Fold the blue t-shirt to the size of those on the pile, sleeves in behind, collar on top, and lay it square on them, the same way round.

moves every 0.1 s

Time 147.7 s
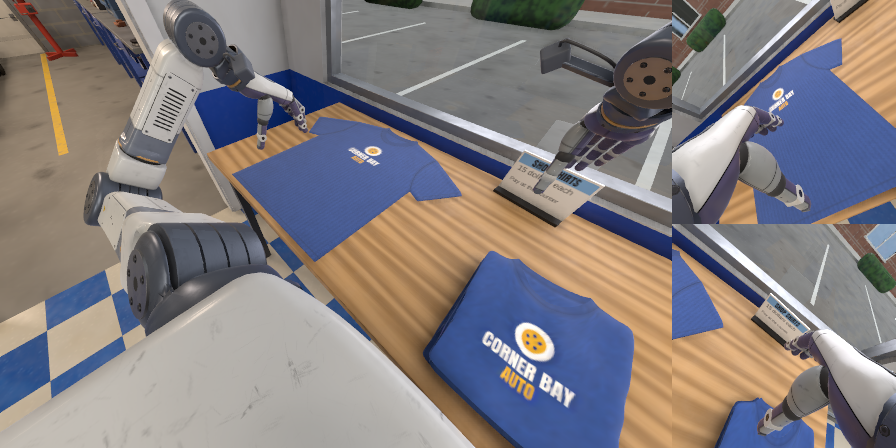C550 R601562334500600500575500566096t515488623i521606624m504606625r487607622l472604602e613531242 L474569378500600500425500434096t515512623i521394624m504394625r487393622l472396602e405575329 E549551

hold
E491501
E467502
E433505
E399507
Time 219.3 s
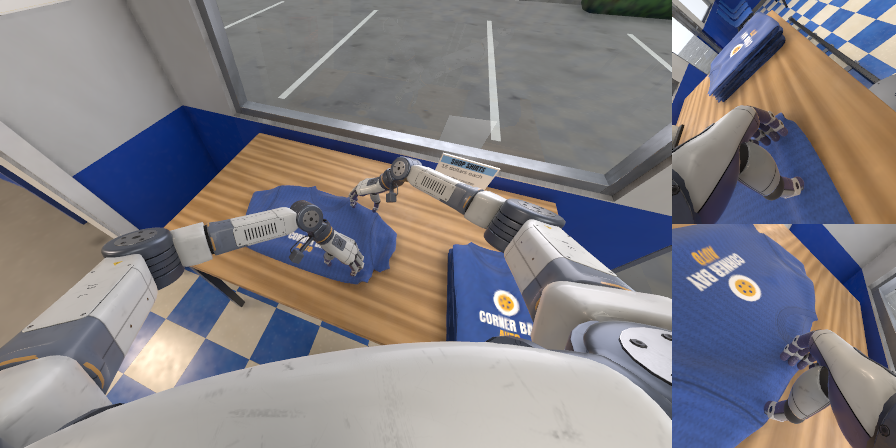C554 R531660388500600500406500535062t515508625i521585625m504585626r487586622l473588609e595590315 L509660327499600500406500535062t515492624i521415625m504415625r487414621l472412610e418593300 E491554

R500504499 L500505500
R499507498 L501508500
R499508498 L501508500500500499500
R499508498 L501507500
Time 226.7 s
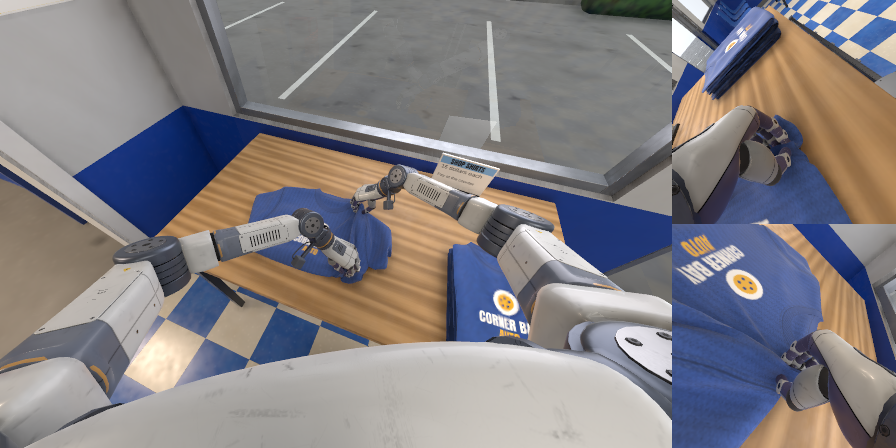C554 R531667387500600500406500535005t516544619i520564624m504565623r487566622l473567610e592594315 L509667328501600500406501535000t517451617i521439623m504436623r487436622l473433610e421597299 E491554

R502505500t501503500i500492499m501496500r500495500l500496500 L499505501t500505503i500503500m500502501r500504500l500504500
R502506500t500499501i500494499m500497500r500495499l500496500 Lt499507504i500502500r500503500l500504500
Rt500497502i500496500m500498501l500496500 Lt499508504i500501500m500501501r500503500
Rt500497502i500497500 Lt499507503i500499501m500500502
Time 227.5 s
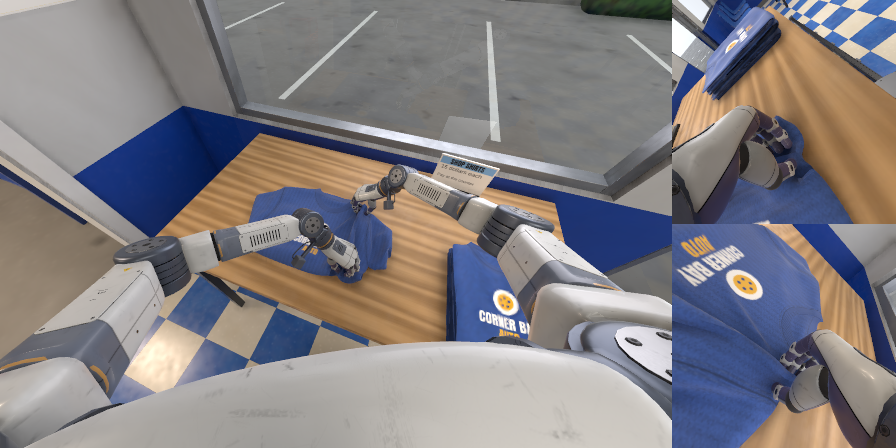C554 R531667388500600501406500535017t515532624i521564625m504565625r487565621l473567610e592594315 L509667328501600501406501535016t515468623i521437625m504437624r487435621l472432610e421597299 E491554

R501507500t500491501i500504500m500504501r500503500 L498505501t499509502i500495501m500495502
Rt500492501i501504500 Lt500508501i500495501
R501506500t499492501i501504500m500503501 Lt500507501i500495501m500494502
Rt500497501m500502501r500496500l500496500 Lt500502501i500497501m500496502r500504500l500504500
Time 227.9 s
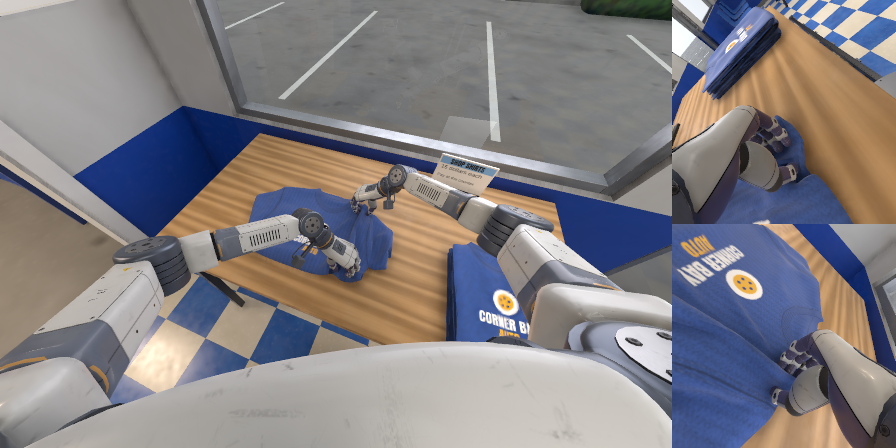C554 R531666388500600500406500535024t515527624i521566625m504566625r487567621l473569610e592594315 L509667328501600501406501535023t515473624i521434625m504435624r487433622l472431610e421597299 E491554

Rt501512497i500495499m500498499r500495500l500495500 Lt501490498i500504499m500500501r500506500l500505500
Rt503527491i499487497m500494498 L499505500t502476493i500511497m500504500
Rt505538482i499480493m500490497 Lt504467486i499517494m500507498
Rt504530484i499482493m500491497r500498500l500499500 Lt503472486i499515494m500508497l500502500
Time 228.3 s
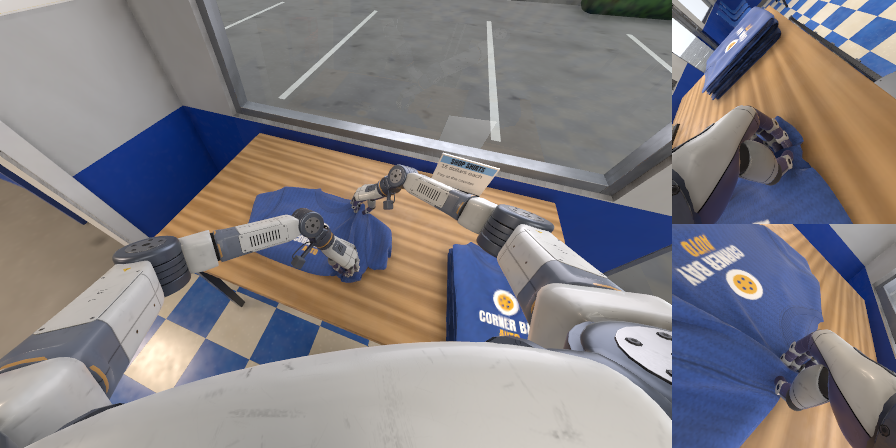C554 R530667387500600500406500535005t516542620i521562624m504563623r487562621l473564610e592594315 L509667327501600500406501535001t516456620i521441623m504438623r487439622l472436610e420597299 E491554

Ri499482493m500491497l500498500 Lt503480490i500512496m500506499r500502500l500503500
R502506500t504526485i499481493r500497500l500497500 L499504501t503478488i500515495m500507499
R502506500t504528484i499480492m501490497r500497500 L499505501t504475486i500517494m500508498r500502500l500502500
Ri499479492m501489497r500497500l500498500 Lt504474485i499519493m500509498r500503500l500502500
Rt504529484r500497500 Lt504473484i499520492m501509497r500503500l500503500
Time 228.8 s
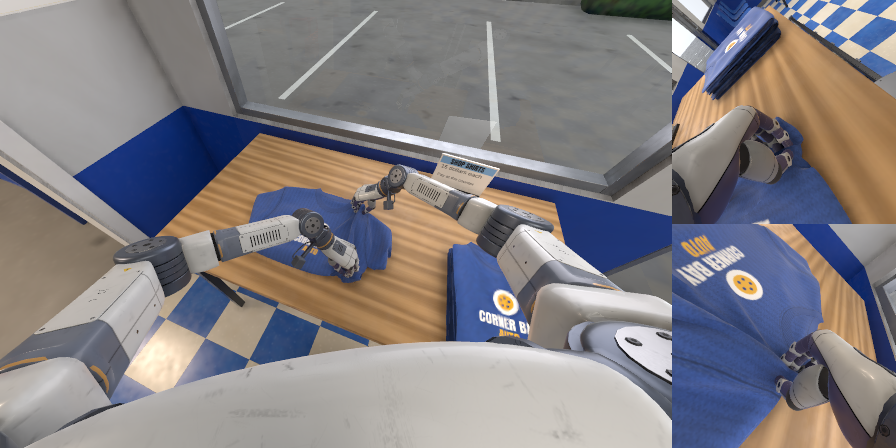C554 R531667388500600500406500535004t516543620i521562624m504561624r487560622l473561610e592594315 L509667328501600501406501535000t517454620i522441624m504441623r487441622l472439610e421597299 E491554

Rt504529483i499478491r500497500l500498500 Lt504472483m501509497r500503500
Rt505530483i499477491m500489496r500497499 Lt503471482i497521491m501510497l500502500
Lr500502500
Rt505530482r500497499l500499500 L498505501t503471482i498522491m500510497l500501500
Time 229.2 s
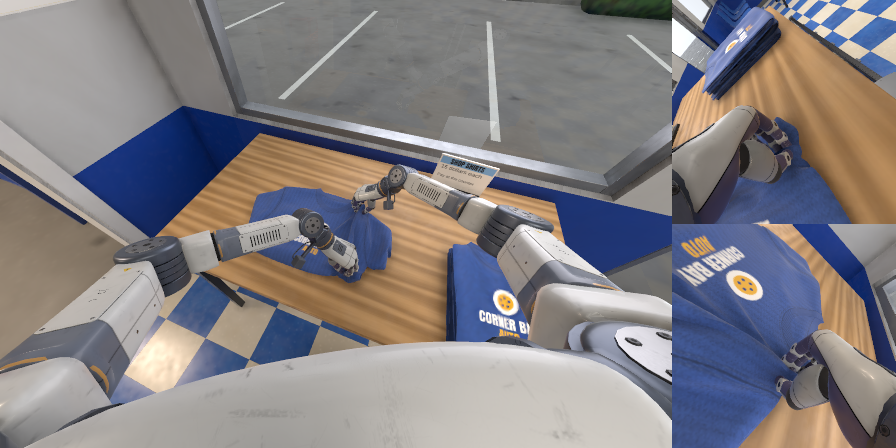C554 R530667388500600500406500535003t516543621i519562625m504560624r487559622l473559610e592594315 L509667328501600500406501535000t516454620i519440625m505442623r487444622l472442610e421597299 E491554

Rt505531482m501488496l500499500 Li503523490
Lt506470482i504523490m500510496r500501500l501501500
Ri501476490 Lr500501500
Rt505532481r501497500l500499500 Ll500501500
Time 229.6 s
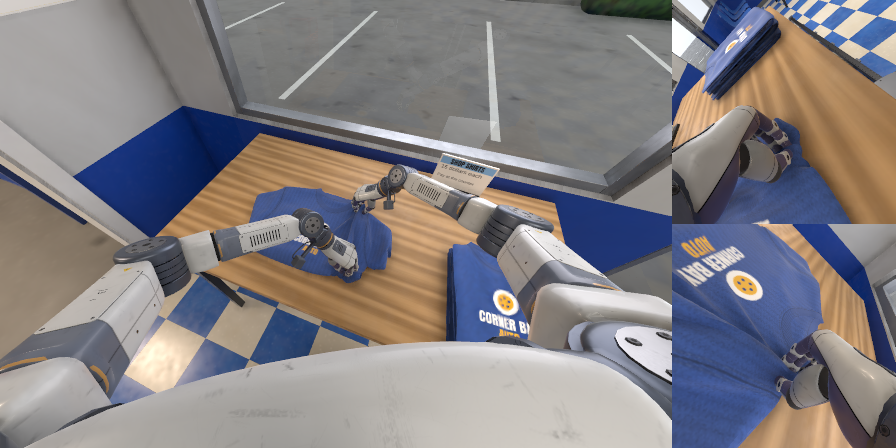C554 R531667388500600500406500535003t516543621i519562625m504560625r487558622l473558610e592594315 L509667328501600501406501535000t516453620i519440625m504442623r487445622l472443610e421597299 E491554

Li498524489r500501500
Lm501511496l500501500
Rm501489495 Lt503470481i496524489r500502500
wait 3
Ll500501500
R502505500 L498504501
R501502500 L498501501
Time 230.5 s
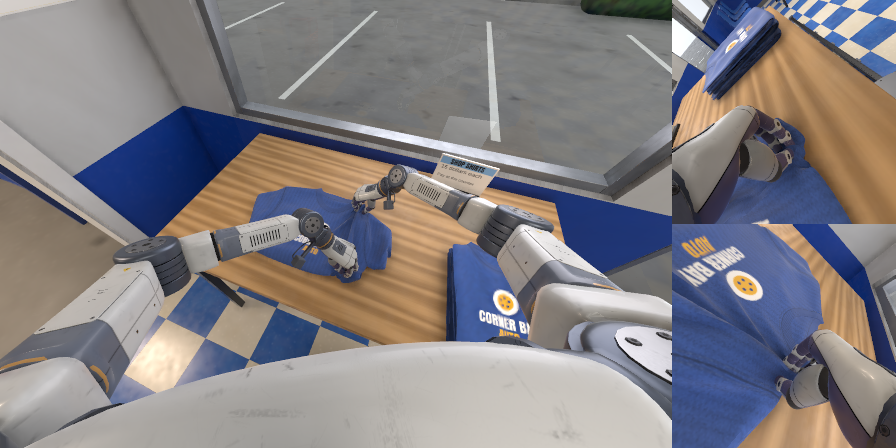C554 R531667388500600500406500535002t516543621i516562625m504559624r488556622l473557610e592594315 L509667328501600501406501535000t518453621i524441625m504442624r487446622l472445610e421597299 E491554

R501498500 L498497501
R501492500 L498491501m501512495
R500486501i504475490l500499500 L498485501t503469481
R499480501 L499480500i495524489
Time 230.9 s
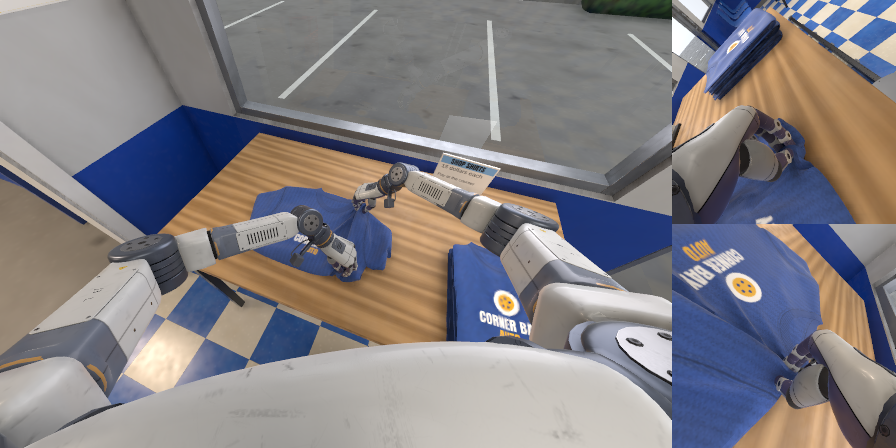C554 R531664387501600500406501535002t516543621i516562625m504559624r488556622l473557610e594592314 L508664327500600500406500535000t518452620i524441626m505440626r487447622l472445610e419595299 E491554

R499476501t505532481m501488495r500498499 L499476500m500515493
R499473501 L499474500r500501500l500501500
R499471502 L498472501t504470481
R498471501t505533480i503475490r500498500l500499500 L498471501r500501500
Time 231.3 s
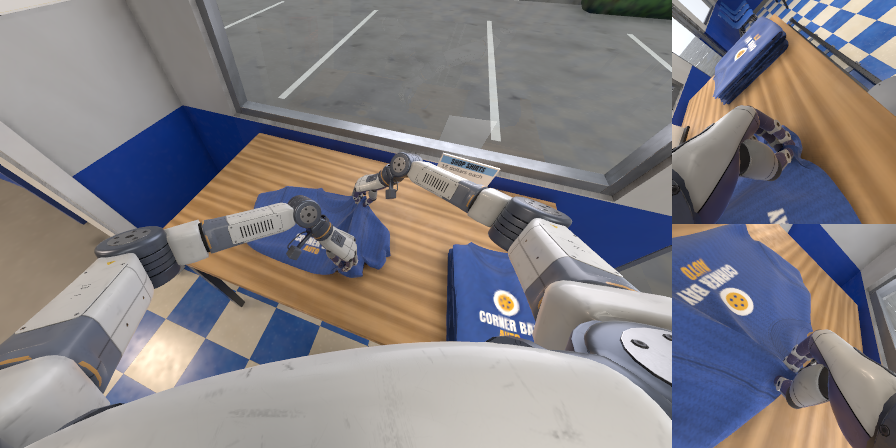C554 R530654387501600500406501535002t516543621i516561625m504559625r487556622l473556610e597588315 L508654327500600500406500535000t517452621i524440626m505440626r487447622l472446610e416591300 E491554

R498471501 L498470501i496526488e494484506
R498470501i501474489m500488495 L499470500e495483507
R499471501t502534480r500497499 L499471500
R498471501t502535479 L498471500
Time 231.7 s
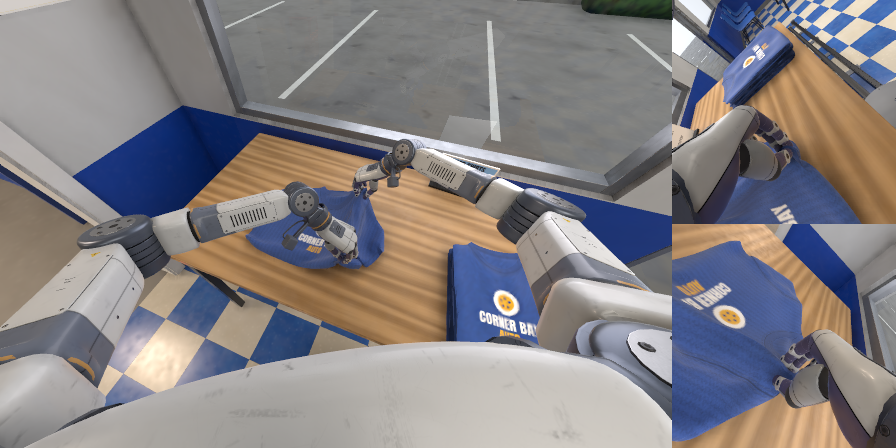C554 R529643388501600500406501535002t518543622i519561626m504558625r487555622l473555610e599584316 L507643328500600500406500535000t516452621i520440626m505440626r487448622l472446610e414585303 E491554

R499471501l500499500e505485504 L498471501499500501500
R498470501m501488494 L498471501r501501499
R499472501499500500500i501473488 L499472501
R498474501 L499473500
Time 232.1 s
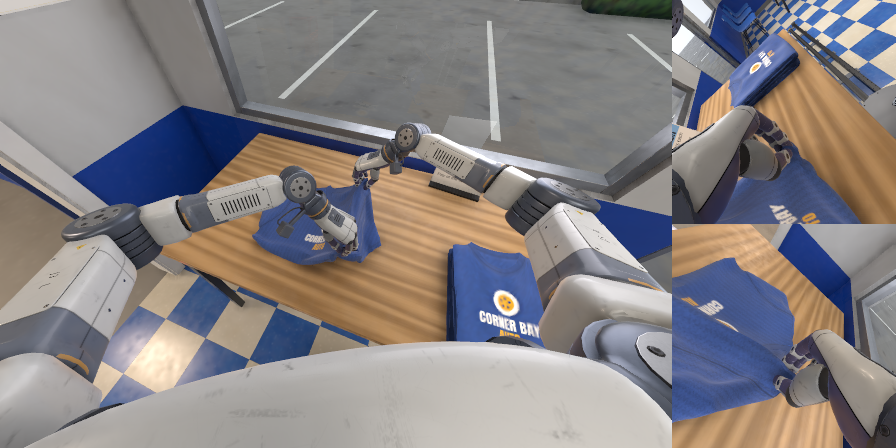C554 R529632388501600500406501535002t518543622i519561626m504558625r487554622l473554610e601579317 L507632328499600500406499535000t516452621i520440626m505441626r488449621l472446610e413580304 E491554

R499478501 L499477500
R498480501 L499481500
R499485500 L499485501
R499488501 L499488501
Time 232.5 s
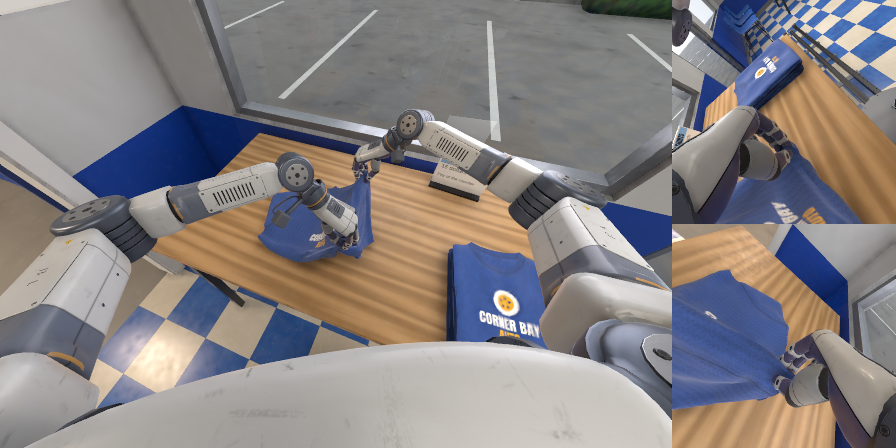C554 R528626388501600499406501535002t519543622i522561626m505558625r487554622l473554610e601576318 L506625328499600500406499535000t516452621i520440626m505441626r488449621l472446610e412577305 E491554

R500492501 L499492500
hold
L500499500
hold
hold
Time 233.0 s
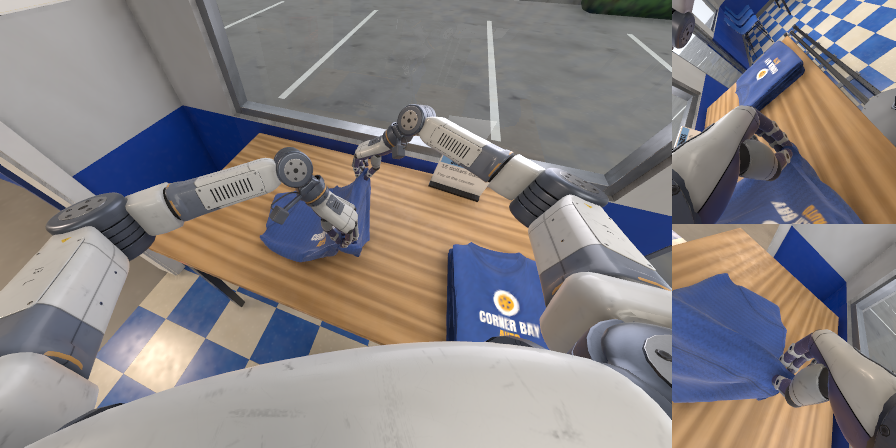C554 R528623389501600499406501535002t519543622i522561626m505558625r487554622l473554610e601575319 L506622328499600499406499535000t516452621i520440626m505441626r488449621l472446610e412576305 E491554

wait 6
R499497500 L499498500
R499495500 L499495500
R498491501 L498492501
R497490501 L497490501e497492501
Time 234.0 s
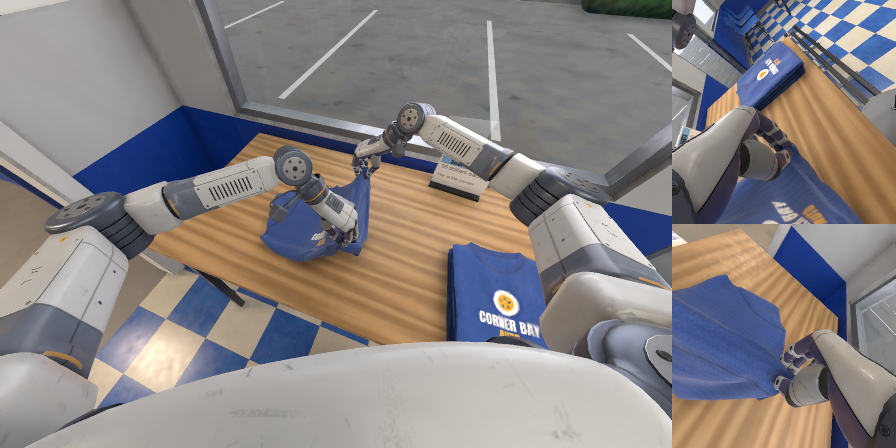C554 R528621389501600499406501535002t519543622i522561626m505558625r487554622l473554610e601575319 L506621328499600499406499535000t516452621i520440626m505441626r488449621l472446610e411575305 E491554

R496487502501500501500 L496488502
R496485501 L495485501
R495483501 L495483501
R495481501500500501500 L494481502
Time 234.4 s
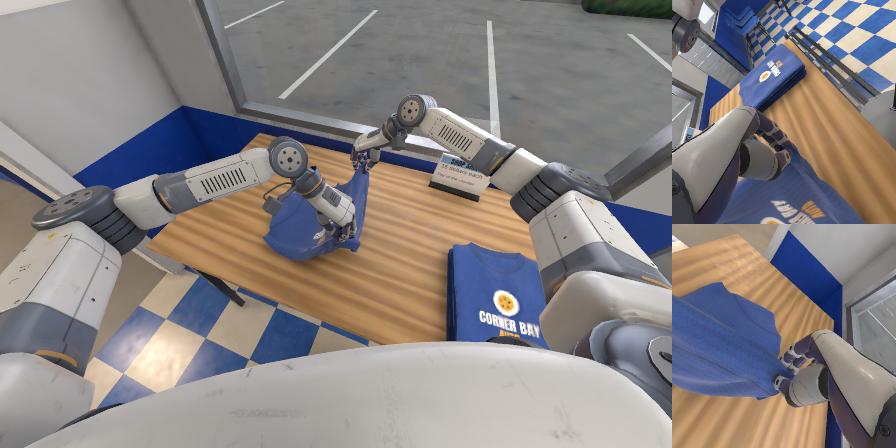C554 R526616389500600500406500535002t519543622i522561626m505558625r487554622l473554610e600573320 L504616329499600500406499535000t516452621i520440626m505441626r488449621l472446610e410572306 E491554

R494479502 L494479502
R493476503 L493477502
R493474503500500501500e496487506 L493475502
R493472502501500501500e497485506 L493473503
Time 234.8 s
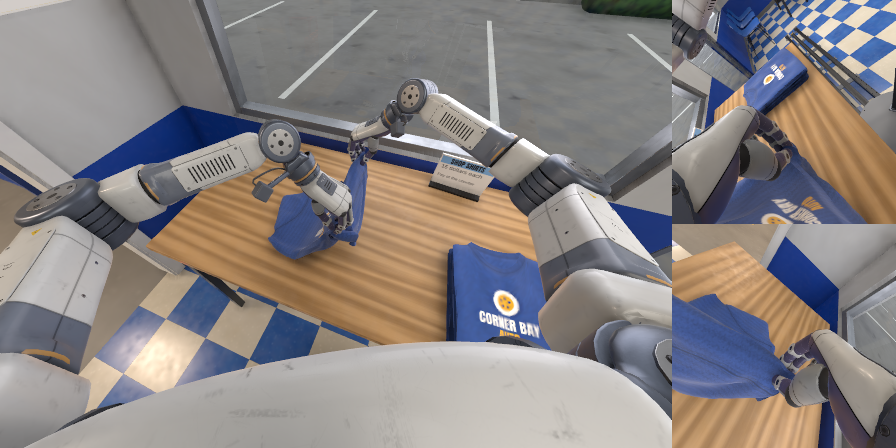C554 R524608390498600500406498535002t519543622i522561626m505558625r487554622l473554610e599570321 L502607330499600500406499535000t516452621i520440626m505441626r488449621l472446610e408568306 E491554

R493471502501500501500 L493472502
R493471502501500501500 L493470502e494483500
R493471502500500502500 L493471501e495484500
R494471502 L493471502e495482500
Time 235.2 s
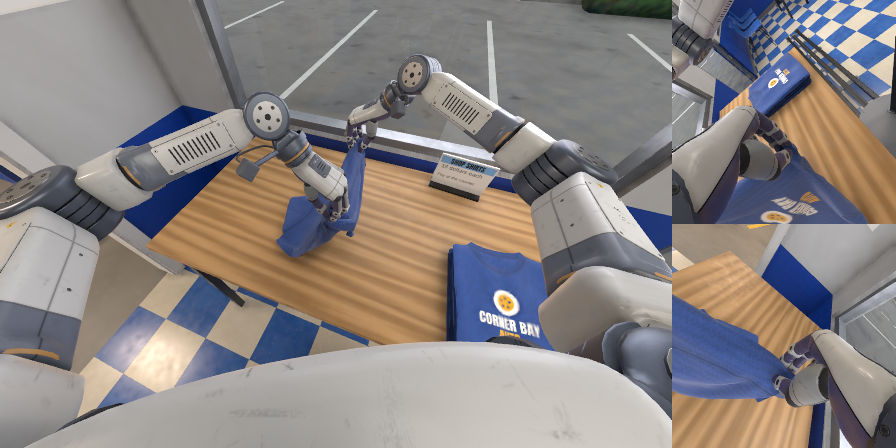C554 R521597391497600501406497535002t519543622i522561626m505558625r487554622l473554610e597565323 L499597331499600500406500535000t516452621i520440626m505441626r488449621l472446610e407562306 E491554

R494470502501500501500 L494471502
R494470502501500501500 L494470502500500500500
R495471502 L494471501
R496471501500500501500 L495471501
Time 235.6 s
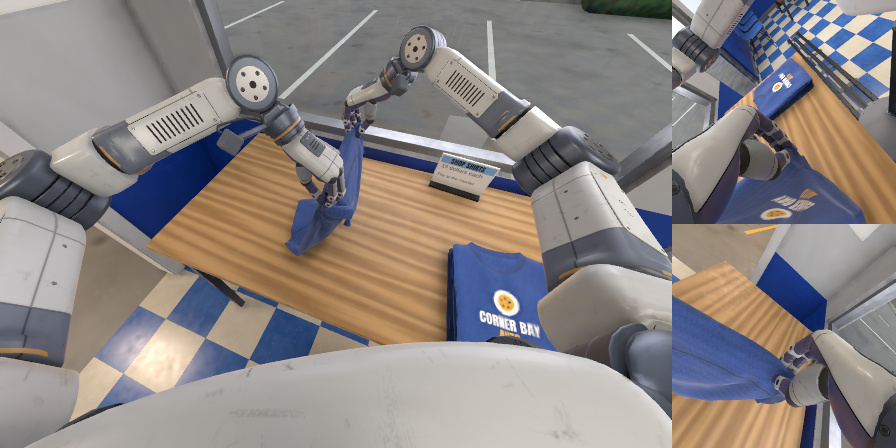C554 R519586392495600502406495535002t519543622i522561626m505558625r487554622l473554610e595560325 L497586331499600500406500535000t516452621i520440626m505441626r488449621l472446610e406556306 E491554

R496471501501500501500 L495471501
R496470500501500502500 L496470501500500499500
R496470500 L496471500
R497470500500500502500 L497471500
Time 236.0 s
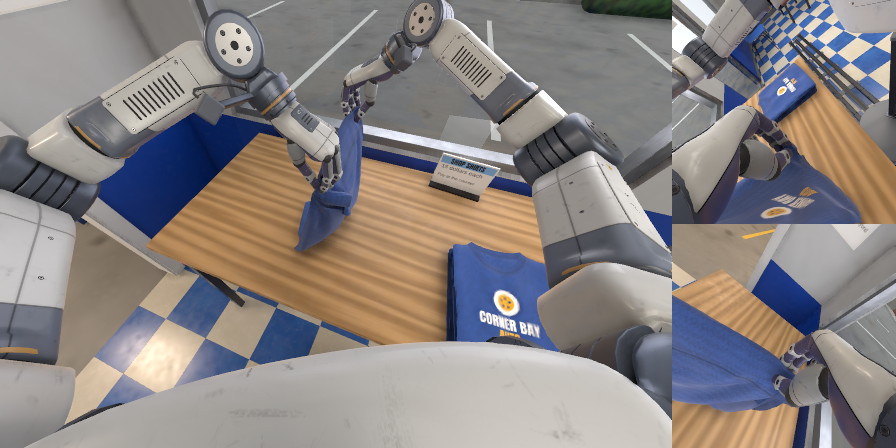C554 R518576392493600503407493535002t519543622i522561626m505558625r487554622l473554610e593556326 L495576331500600500406500535000t516452621i520440626m505441626r488449621l472446610e406552306 E491554

R496470500 L496471500e499483499
R497470500501500502500e497484502 L496470499500500499500
R496470499 L496470499
R497470498501500502500 L496470498500500499500
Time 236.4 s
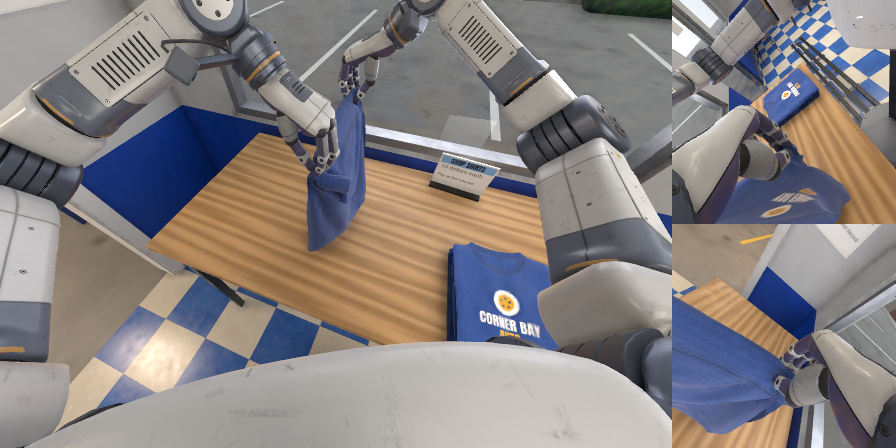C554 R516565392491600503407491535002t519543622i522561626m505558625r487554622l473554610e592550327 L494565331501600500406501535000t516452621i520440626m505441626r488449621l472446610e406545306 E491554

R496471498 L497471498
R497471499501500502500 L496471498499500499500
R497471498501501502500 L497470498
R497470497 L496471498
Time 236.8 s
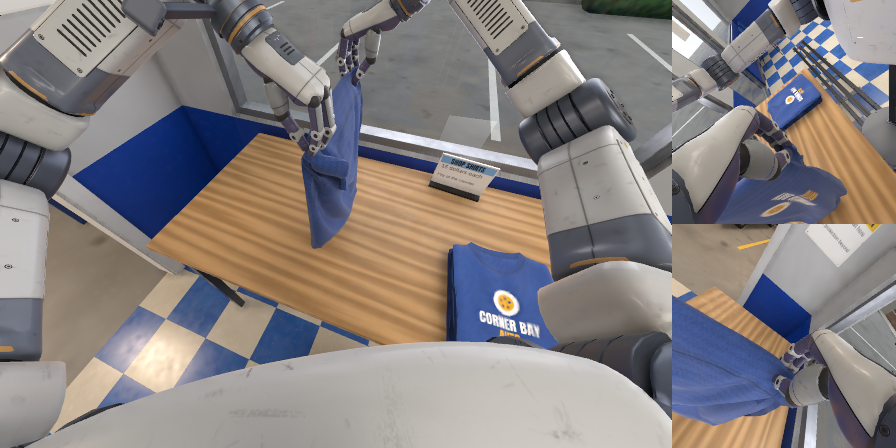C554 R515554392489599504407488535002t519543622i522561626m505558625r487554622l473554610e589545328 L492554331502600499406502535000t516452621i520440626m505441626r488449621l472446610e407541306 E491554

R497470497500500502500 L497470497500501499500
R497470497 L497471497
R497473497501500502500 L497473497500500499500e502484498
R497474497 L497475497e501484497
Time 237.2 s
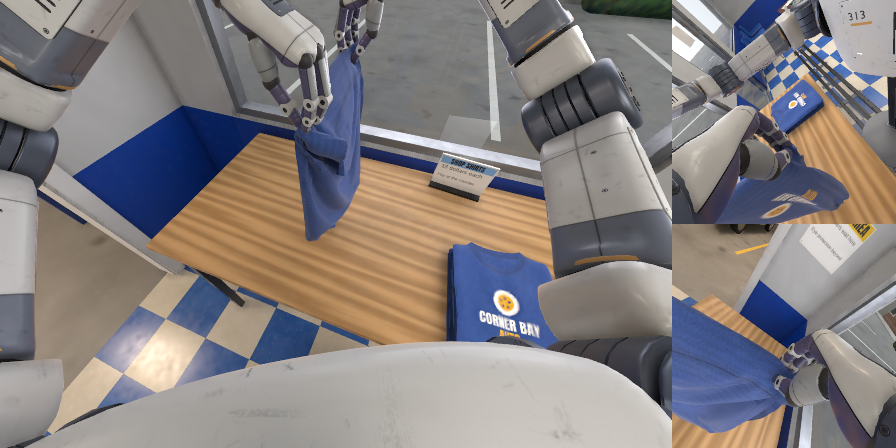C554 R514543391487599505407486535002t519543622i522561626m505558625r487554622l473554610e587540329 L491543330503600499407503536000t516452621i520440626m505441626r488449621l472446610e408535306 E491554

R498477497501500502500 L498477497e503485498
R499478497 L498478497500500499500e503490499
R499481497 L499481498e503490499
R499483498500500501500 L499483498
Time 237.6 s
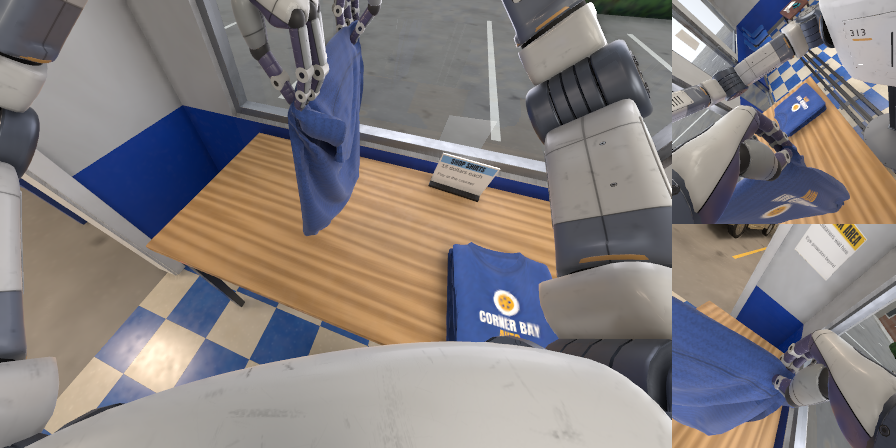C554 R513534389485599506408484535002t519543622i522561626m505558625r487554622l473554610e585536328 L490534329504600499406504535000t516452621i520440626m505441626r488449621l472446610e409531306 E491554

R499486498 L499486498499500500500
R500488499 L499488498
R500490499 L499490499
R500492499501500501500 L500493499
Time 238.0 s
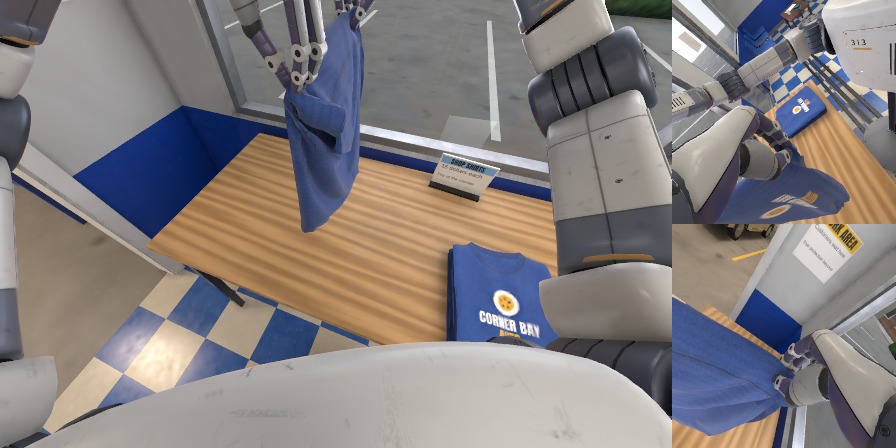C554 R513529389484599506408483535002t519543622i522562626m505558625r487554622l473554610e583533328 L490529328504600498406505535000t516452621i520440626m505441626r488449621l472446610e410528305 E491554

R500495499 L500496499
L500498500
hold
hold
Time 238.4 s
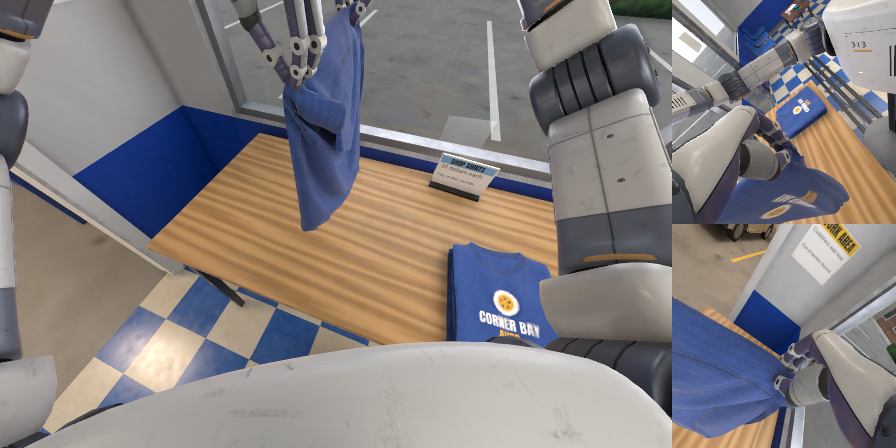C554 R512528389483598507408482534002t519543622i522562626m505558625r487554622l473554610e584533328 L490528328504600498406505535000t516452621i520440626m505441626r488449621l472446610e411527305 E491554

hold
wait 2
L500500499500500499500
hold
L500500500
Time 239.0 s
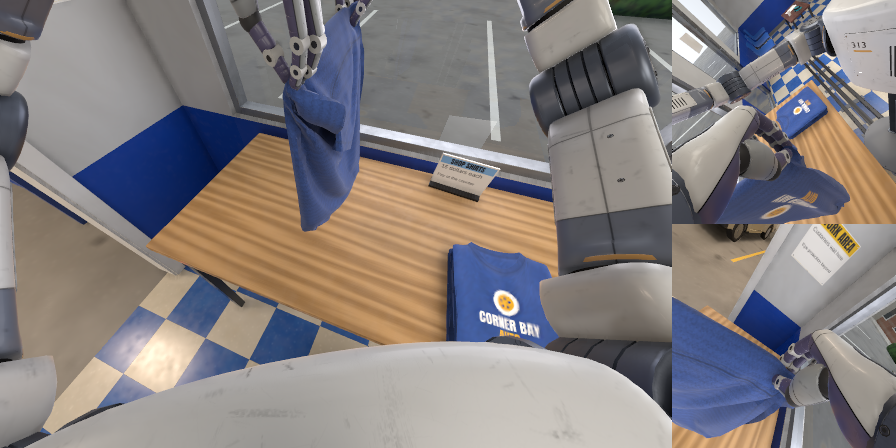C554 R513528389483598507408482534002t519543622i522562626m505558625r487554622l473554610e584533328 L490528328505600498407505535000t516452621i520440626m505441626r488449621l472446610e410528305 E491554

hold
hold
hold
hold
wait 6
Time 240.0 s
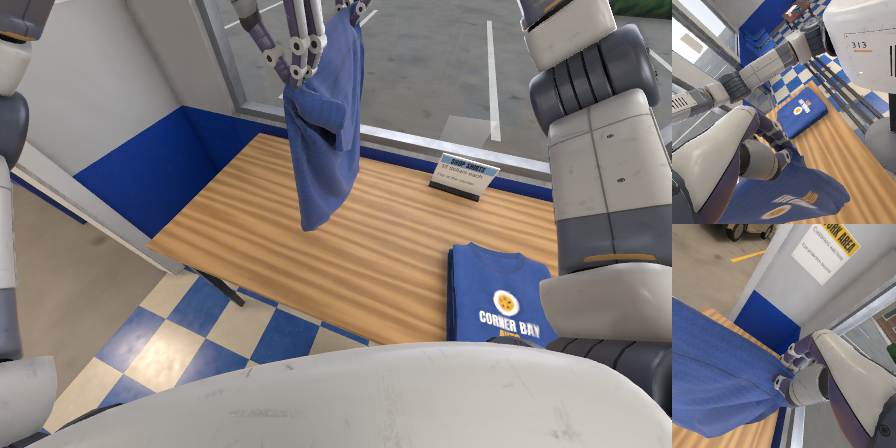C554 R513528389483598507408482534002t519543622i522562626m505558625r487554622l473554610e584533328 L490528328505600498407505535000t516452621i520440626m505441626r488449621l472446610e410528305 E491554

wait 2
B499497500
B496492500
B491485500
B487478500
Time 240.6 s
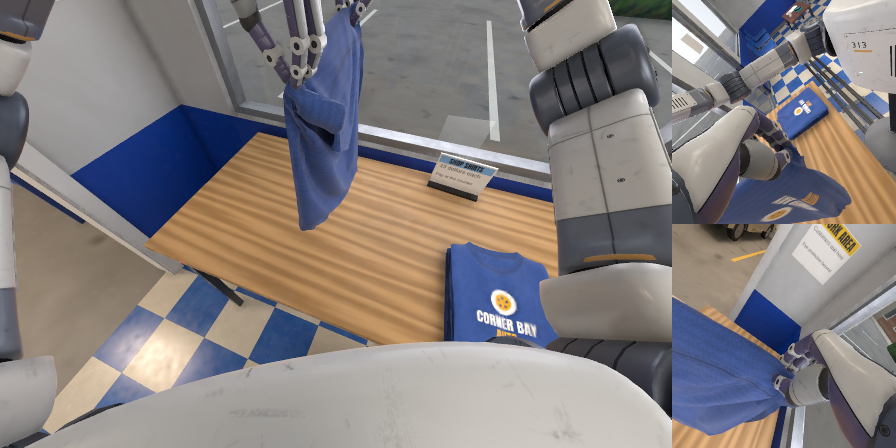C554 R513528389484598506408483535002t519543622i522562626m505558625r487554622l473554610e585533328 L490528328506600498407506535000t516452621i520440626m505441626r488449621l472446610e411528305 E491554

B484470500
B480465500
B477459500
B475454501
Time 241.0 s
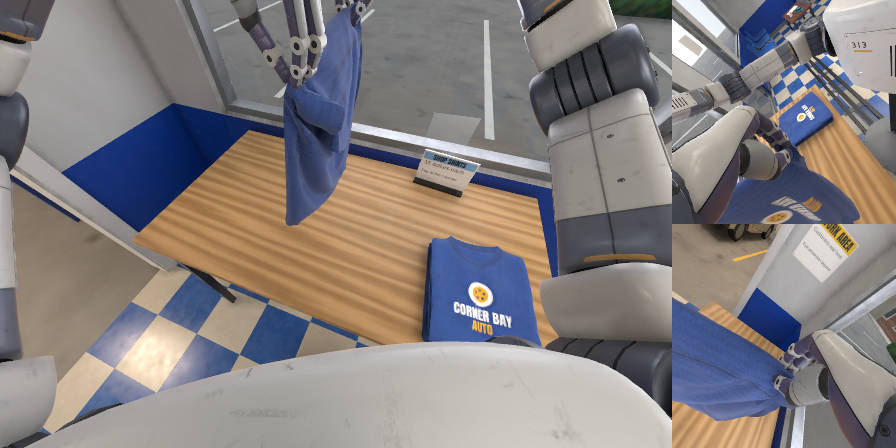C554 R513528389484598507408482535002t519543622i522562626m505558625r487554622l473554610e584533328 L490528328505600498407506535000t516452621i520440626m505441626r488449621l472446610e411528305 E491554

B471449501
B468446501
B467441500
B465438500
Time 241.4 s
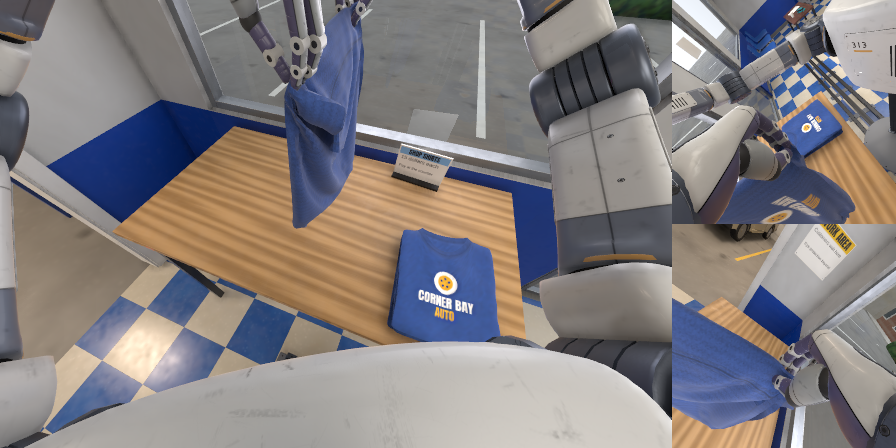C554 R513528389484598507408482534002t519543622i522562626m505558625r487554622l473554610e584533328 L490528328505600498407506535000t516452621i520440626m505441626r488449621l472446610e411528305 E491554

B464437500
B463435501
B463434501
B463434501
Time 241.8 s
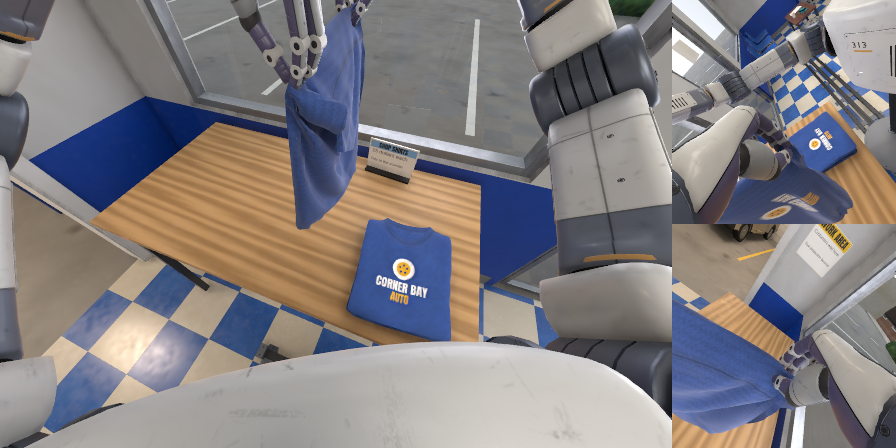C554 R513528389483598507408482535002t519543622i522562626m505558625r487554622l473554610e587533327 L490528328505600498407505535000t516452621i520440626m505441626r488449621l472446610e414528304 E491554

B462434500
B462435500
B464437500
B466440501
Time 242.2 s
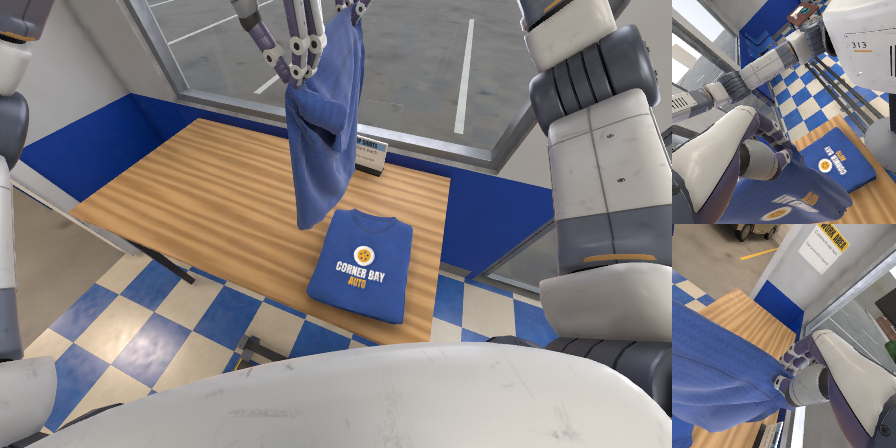C554 R512528389483598507408482534002t519543622i522562626m505558625r487554622l473554610e583533329 L490528328505600498407505535000t516452621i520440626m505441626r488449621l472446610e410528306 E491554

R498500501 B468444501
B470448501
B473452500
B476457500
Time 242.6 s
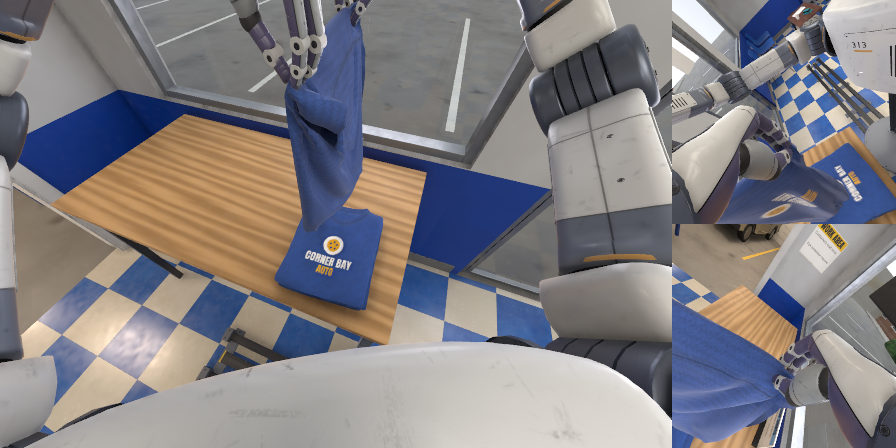C554 R512528389483598507408482534002t519543622i522562626m505558625r487554622l473554610e583533328 L490528328505600498407505535000t516452621i520440626m505441626r488449621l472446610e410528306 E491554

B479463500
B481467500
B485474500
B489481500
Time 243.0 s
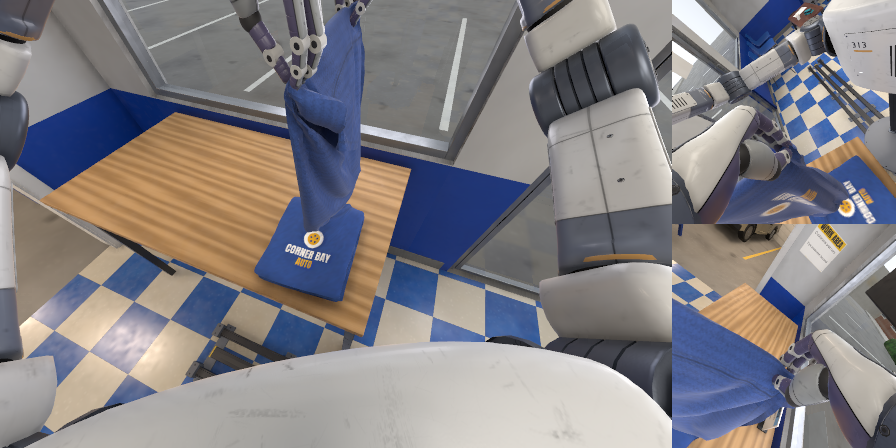C554 R512528389483598507408482534002t519543622i522562626m505558625r487554622l473554610e583533328 L490528328505600498407505535000t516452621i520440626m505441626r488449621l472446610e410528306 E491554

B493488500
hold
hold
hold
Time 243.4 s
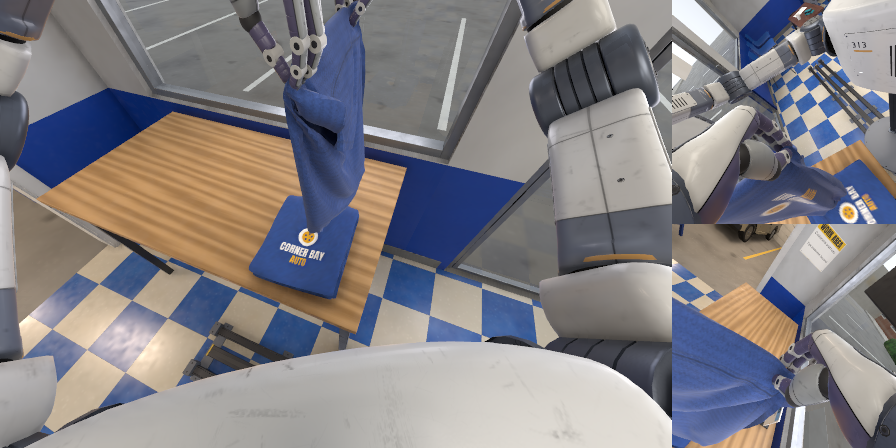C554 R512528389483598507408482534002t519543622i522562626m505558625r487554622l473554610e583533328 L490528328505600498407505535000t516452621i520440626m505441626r488449621l472446610e410528306 E491554

B500499500
hold
hold
hold
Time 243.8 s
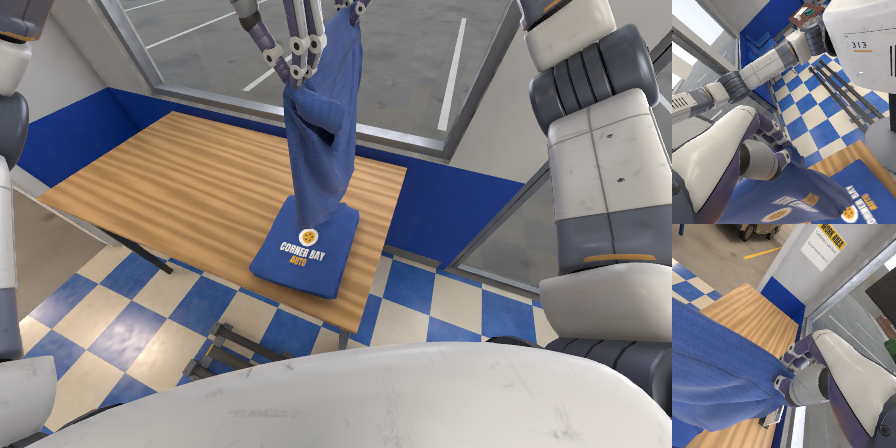C554 R512528389483598507408482534002t519543622i522562626m505558625r487554622l473554610e583533328 L490528328505600498407505535000t516452621i520440626m505441626r488449621l472446610e410528305 E491554

E502498
E515485
E531469
E538462
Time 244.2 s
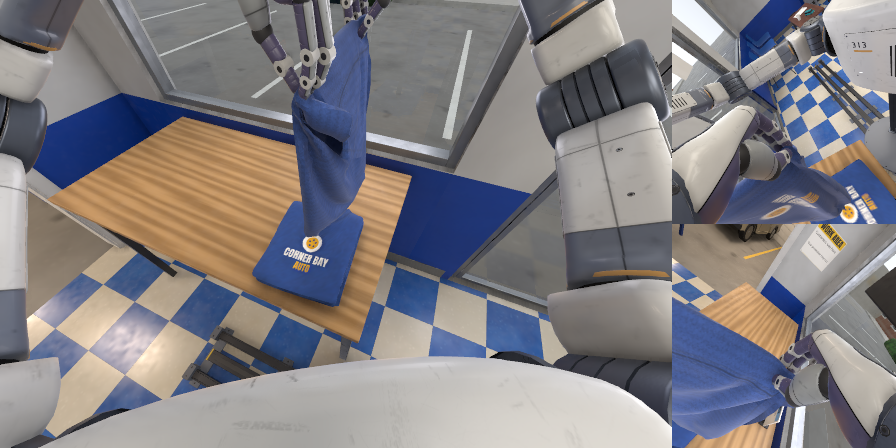C552 R516528388484598507409482537002t519543622i522562626m505558625r487554622l473554610e586533326 L492528328505600498407506538000t516452621i520440626m505441626r488449621l472446610e412528307 E493553

E530470
hold
hold
hold
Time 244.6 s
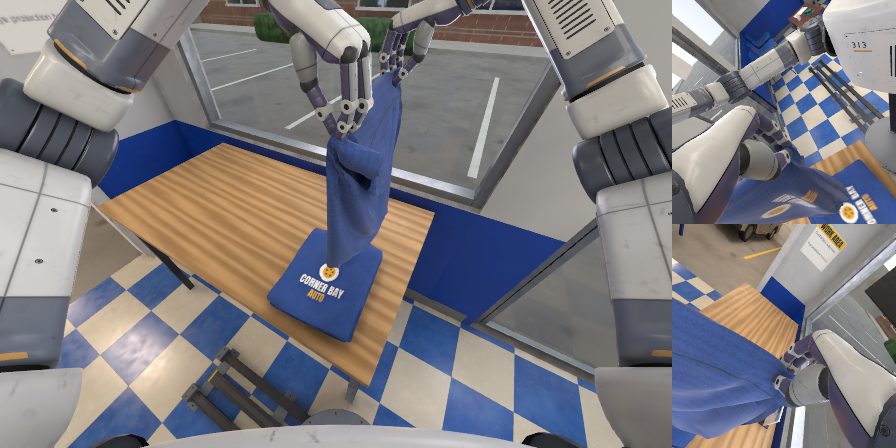C546 R534530384485598509414482547002t519543622i522562626m505558625r487554622l473554610e596535314 L503530327505600498413505548000t516452621i520440626m505441626r488449621l472446610e421530316 E500546

hold
hold
hold
hold
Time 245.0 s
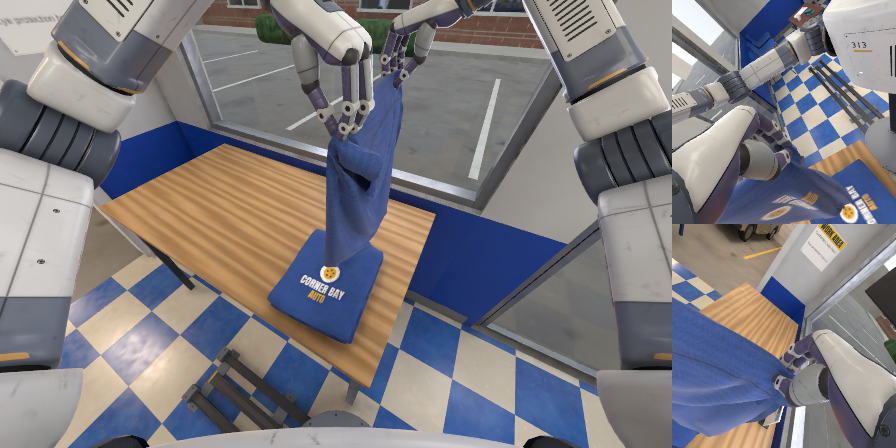C545 R535530384485598509414482548002t519543622i522562626m505558625r487554622l473554610e596535313 L504530327505600498413505549000t516452621i520440626m505441626r488449621l472446610e422530317 E500546

hold
hold
hold
hold
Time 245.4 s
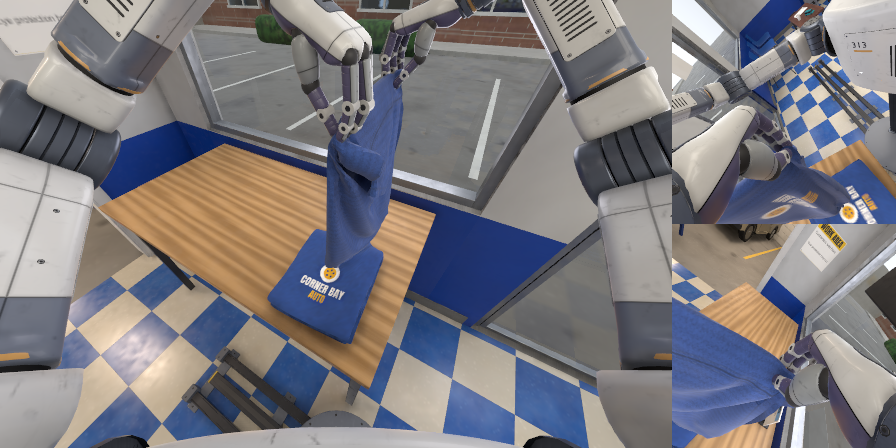C545 R535530384485598509414482548002t519543622i522562626m505558625r487554622l473554610e596535313 L504530327505600498413505549000t516452621i520440626m505441626r488449621l472446610e422530317 E500546

hold
hold
hold
hold
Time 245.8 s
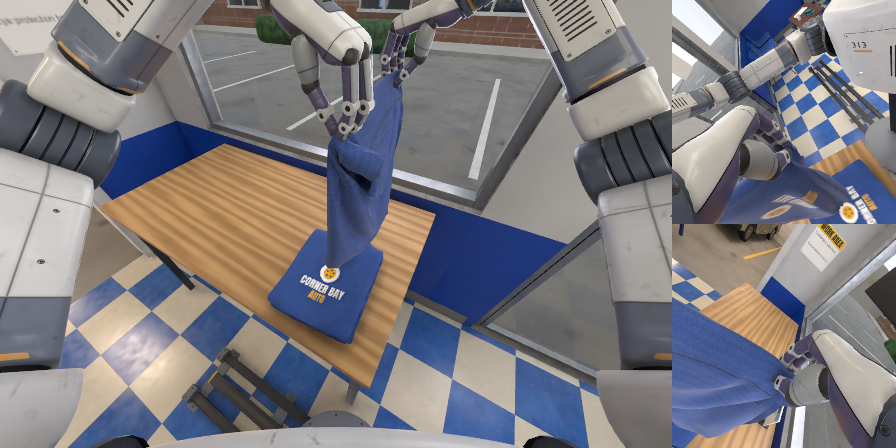C545 R535530384485598509414482548002t519543622i522562626m505558625r487554622l473554610e596535313 L504530327505600498413505549000t516452621i520440626m505441626r488449621l472446610e422530317 E500546

hold
hold
hold
hold
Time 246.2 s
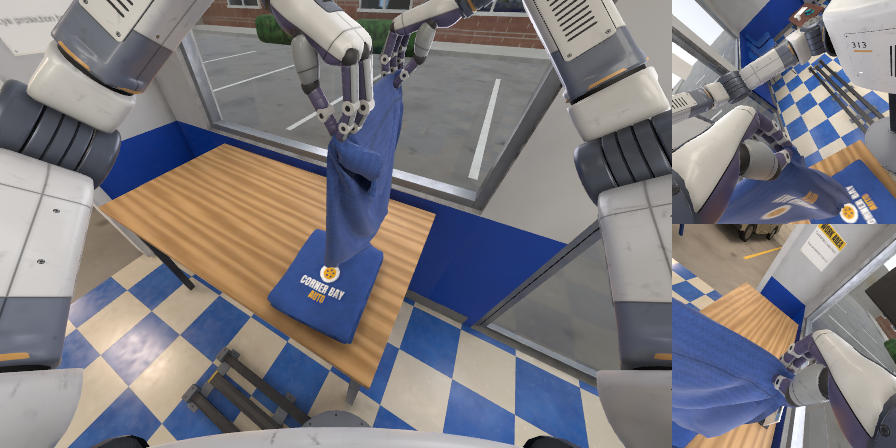C545 R535530384485598509414482548002t519543622i522562626m505558625r487554622l473554610e596535313 L504530327505600498413505549000t516452621i520440626m505441626r488449621l472446610e422530317 E500546

hold
R501500498 L501500498
R502500496 L503500495
R504500493 L505500492
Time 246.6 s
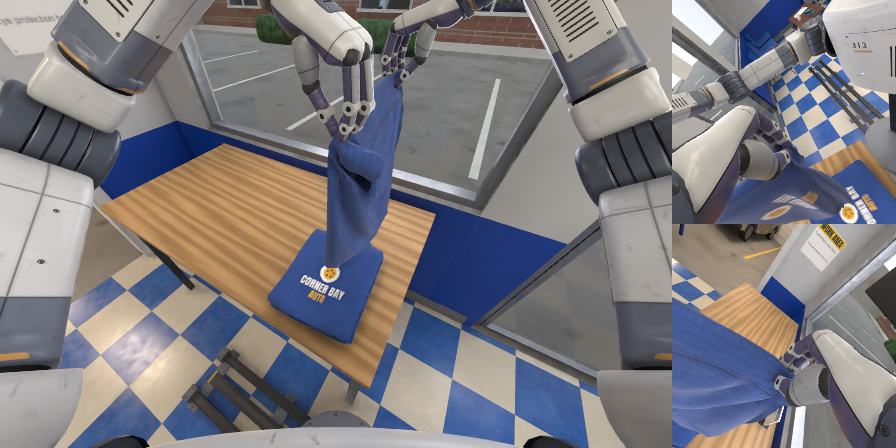C545 R535530383485598509414482548002t519543622i522562626m505558625r487554622l473554610e597535313 L504530327505600497413505549000t516452621i520440626m505441626r488449621l472446610e422530317 E500546

R505499491 L506500490
R506500490500499500500 L506500489500499500500
R506500489 L507500488
R506500488 L507500487
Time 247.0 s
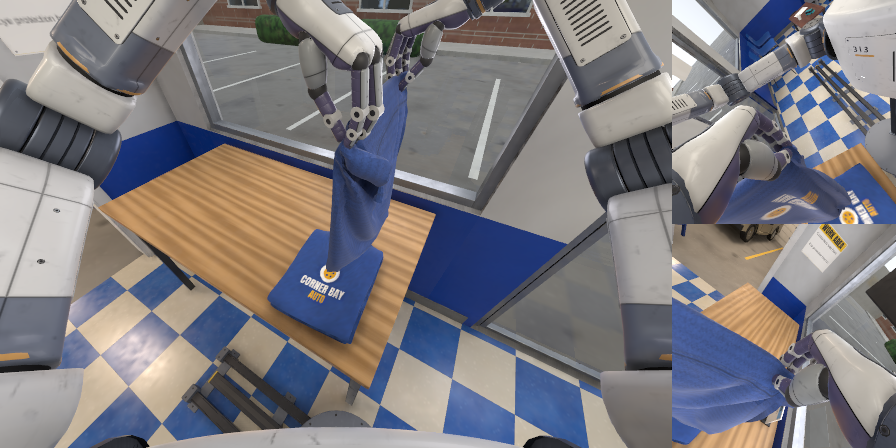C545 R537530380485598509414482547002t519543622i522562626m505558625r487554622l473554610e600537312 L506530323505600498412505548000t516452621i520440626m505441626r488449621l472446610e422530317 E500546

R506500487 L508500486
R506500486 L508500484500499500500
R506501486500499500500 L508501483
R506501486 L507501483
